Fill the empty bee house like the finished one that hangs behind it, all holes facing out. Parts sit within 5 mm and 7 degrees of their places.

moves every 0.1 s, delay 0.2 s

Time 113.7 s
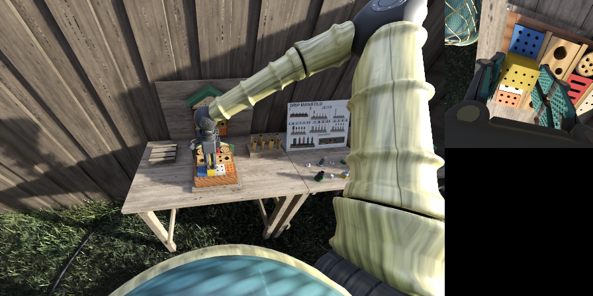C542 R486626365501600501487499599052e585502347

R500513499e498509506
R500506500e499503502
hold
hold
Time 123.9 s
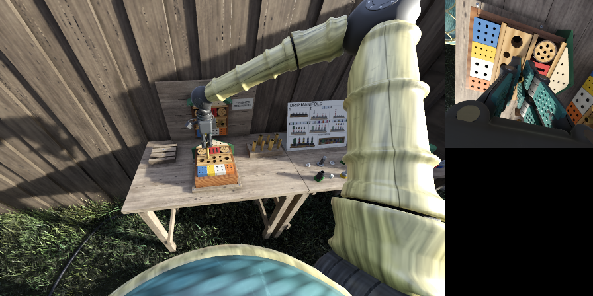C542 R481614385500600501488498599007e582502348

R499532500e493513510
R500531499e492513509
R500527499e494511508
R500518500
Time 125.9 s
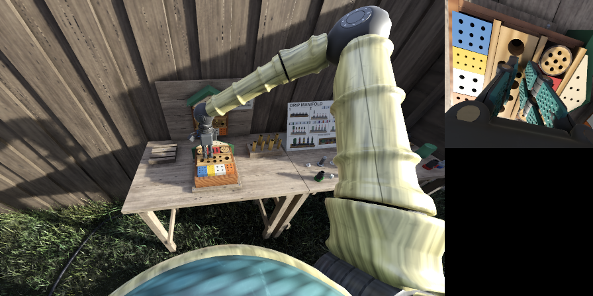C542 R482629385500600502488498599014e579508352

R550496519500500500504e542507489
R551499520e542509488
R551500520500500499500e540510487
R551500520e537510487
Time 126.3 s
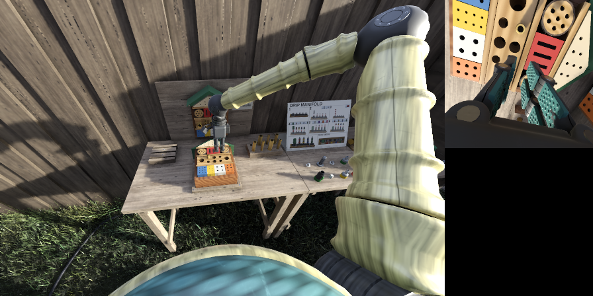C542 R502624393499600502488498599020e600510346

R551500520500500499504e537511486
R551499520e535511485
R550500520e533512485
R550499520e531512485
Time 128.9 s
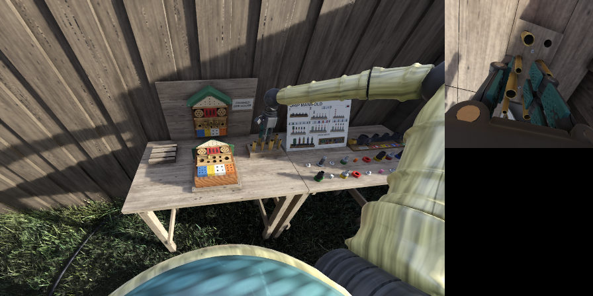C542 R561630415501600501488499599028e634526332

R499511499
R499507499
hold
R500500500
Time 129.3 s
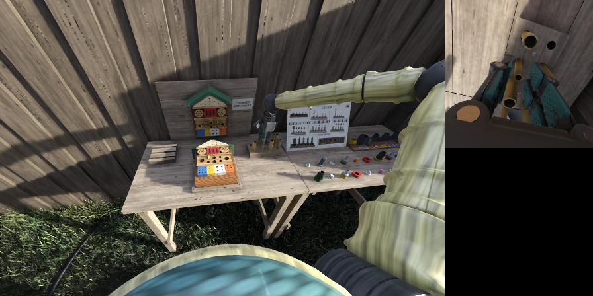C542 R561635415501600501488499599028e633527333

R500500500500500500472
hold
hold
hold
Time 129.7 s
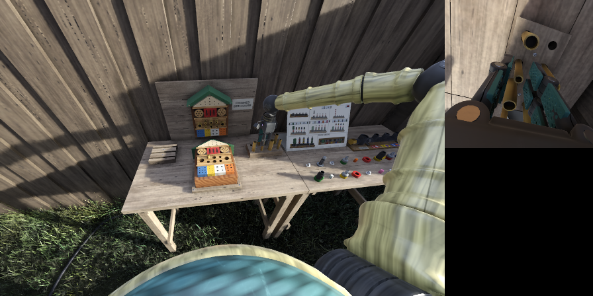C542 R561636415501600501488499599018e633527333

hold
hold
R499489499e503499496
R499477500e505495493
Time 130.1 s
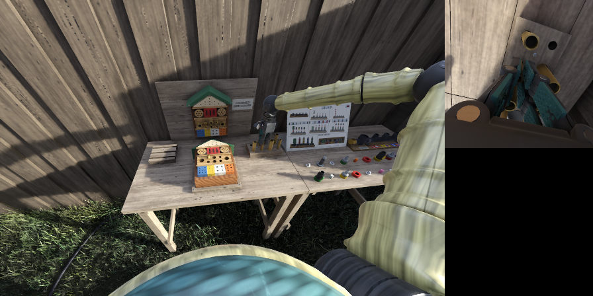C542 R561636415501600501488499599007e633527333

R499462500e505489490
R498451499e505485487
R494448497e502483487
R488450494e497480490
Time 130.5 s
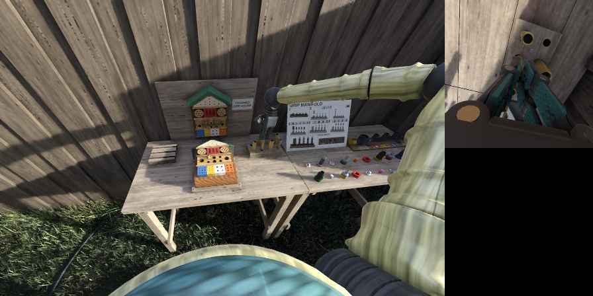C542 R561621415500600502488499599007e635523329

R474464487e490481497
R459480480e484482504
R451493477e479483508
R450498476e476484510
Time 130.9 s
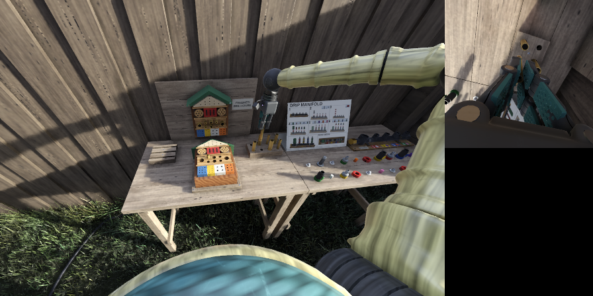C542 R551605410501600501488499599007e631515327

R450500475e475486511
R450500475e473485511
R450500476e471486512
R450500476e469487512
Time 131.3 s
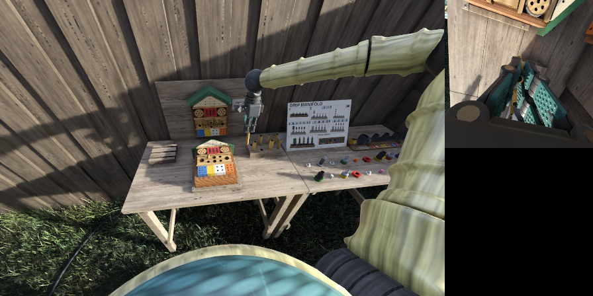C542 R529605400501600501488499599007e620508332

R450501475e468487511
R450500475e465487511
R451500476e464487511
R451500476e463488510
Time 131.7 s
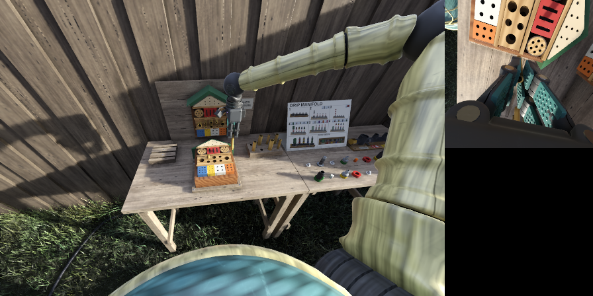C542 R507605390501600501488499599007e605501337

R451503476e461490510
R455505478e462493510
R467510484e471497509
R481514491e482501507
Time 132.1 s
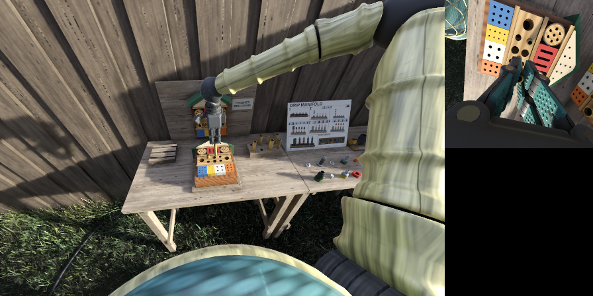C542 R489605381501600501488499599007e592497341

R493511497e493503504
Re500502502
hold
R500499499
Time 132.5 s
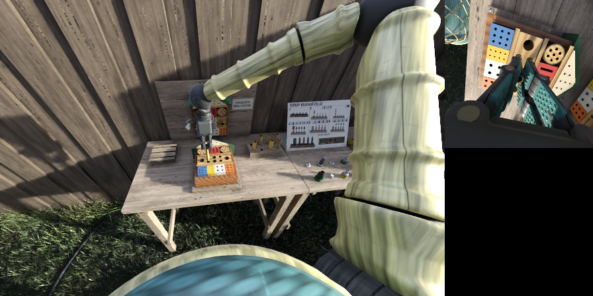C542 R482610377500600501488499599007e583497344

hold
hold
hold
R501500500
hold
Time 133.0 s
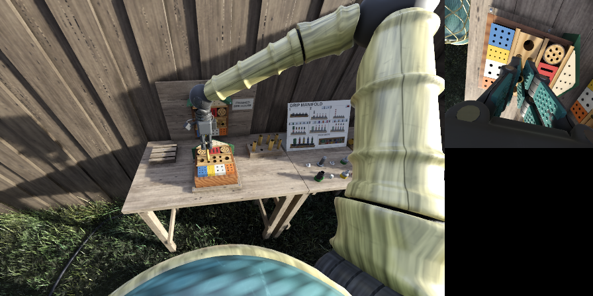C542 R482610377500600501488499599007e583497344

hold
hold
R499501500
R499503499
R500505499
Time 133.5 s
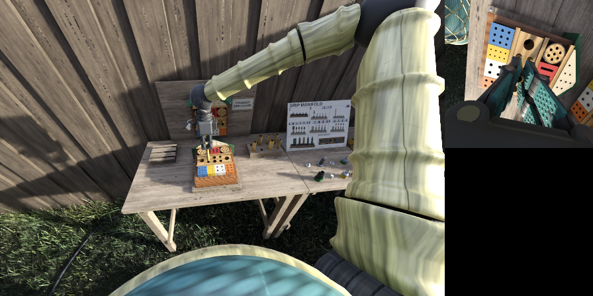C542 R482610377500600501488499599007e583497344

R500506500
R500505500
R500505500
R500505500
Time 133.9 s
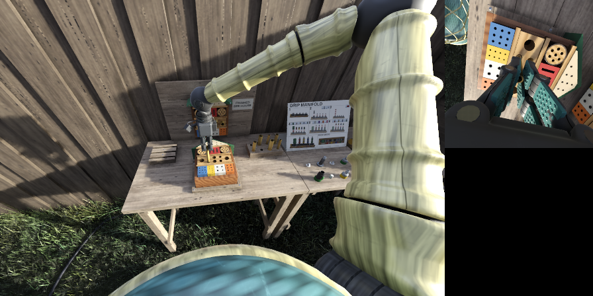C542 R482612377500600501488499599007e583498344

hold
hold
hold
R500508499
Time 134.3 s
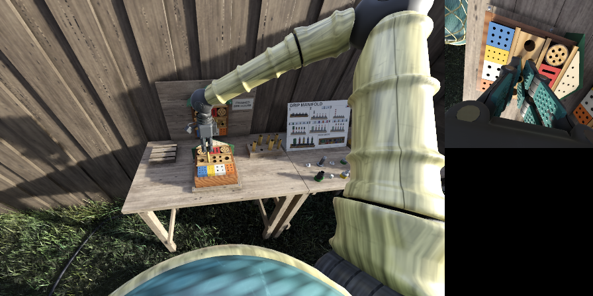C542 R482614377500600501488499599007e582498345

R500518499e497508507
R499527500e495512510
R499531500e492513511
R500531500e492512510
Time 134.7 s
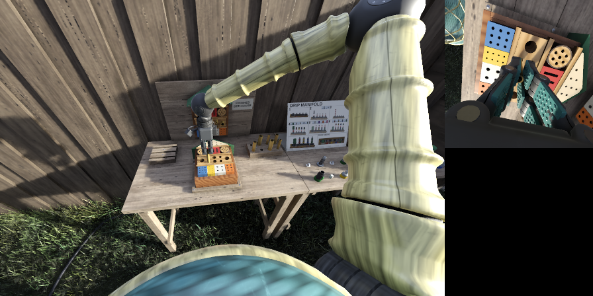C542 R482621377500600501488499599007e581501348

R500527500e493510509
R500520499
R500512499
R500505499
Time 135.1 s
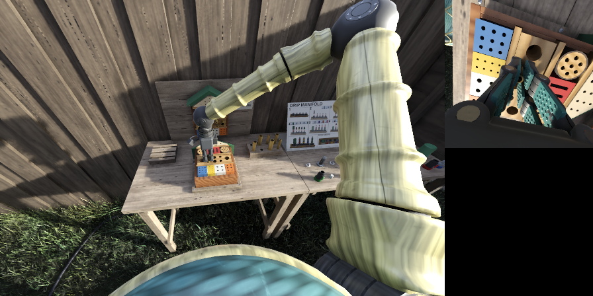C542 R482632377500600501488499599007e578505351

hold
hold
R500500500500500500510
R500500500500500500507
hold
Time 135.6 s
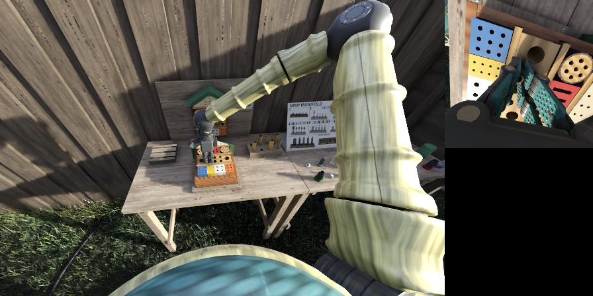C542 R482634377500600501488499599007e576506352

hold
hold
hold
hold
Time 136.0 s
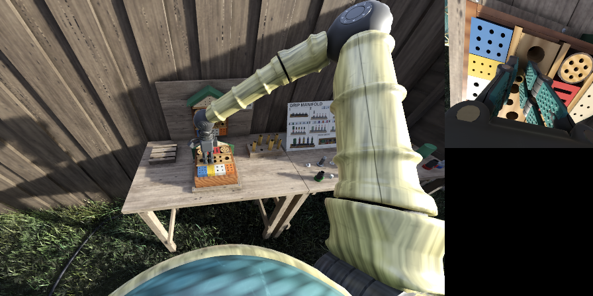C542 R482634377500600501488499599014e576506352

R499490500
R501480501500500500503
R512476508500500500503e521494491
R525479516e531499491
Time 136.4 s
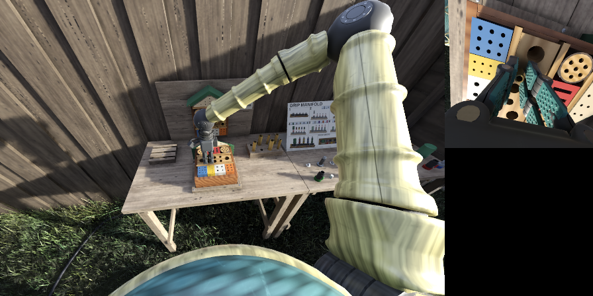C542 R482631377500600501488499599015e578504350

R536488524e536504491
R542496528500500500505e537508492
R543499528e536511493
R544499529e534511492
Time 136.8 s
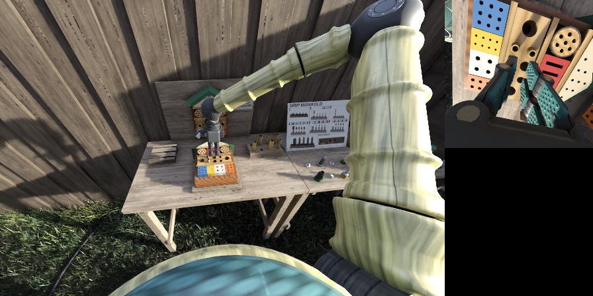C542 R494624385500600501488499599021e592506347

R544500529500500500503e531511492
R544500529500500499506e530511492
R544500529e528511492
R543500529e526512492
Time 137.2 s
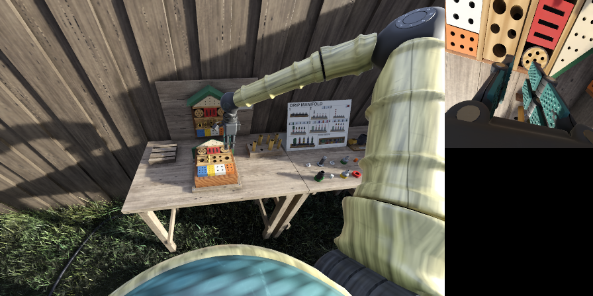C542 R514624398499600501488499599028e607511343

R543500529501500500503e524512492
R543500529501500500506e522512493
R544499530e520512494
R543500529e517512495
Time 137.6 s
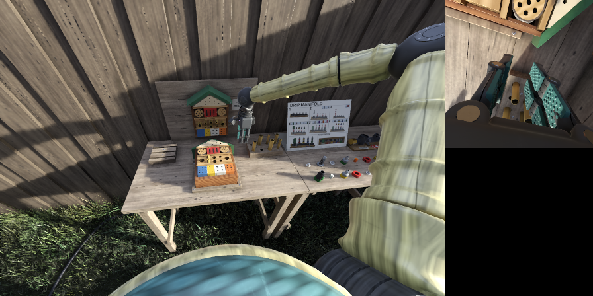C542 R533624411500600501488499599034e618517339

R543501528e514512496
R540501527500500499503e512511497
R530503521e507508499
R519505514e504506500
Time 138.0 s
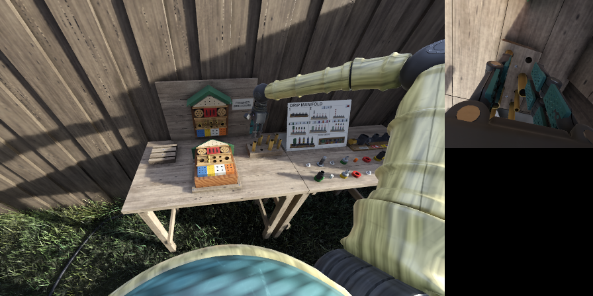C542 R553624423500600501488499599037e625522338

R509504506e502504501
Re501501500
hold
hold
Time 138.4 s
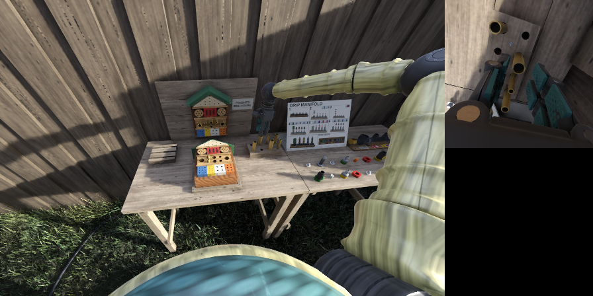C542 R560626428500600501488499599037e626524338

hold
hold
R498499499
hold
hold
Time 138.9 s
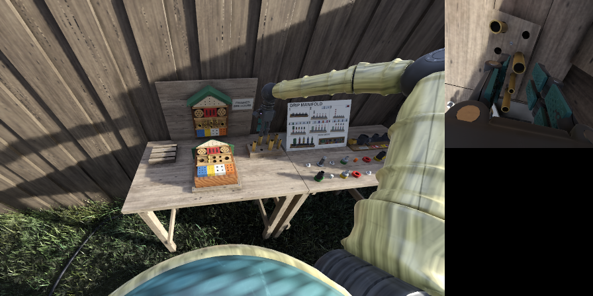C542 R560626428500600501488499599037e626524338

hold
R499505500
R499511500
R499515500
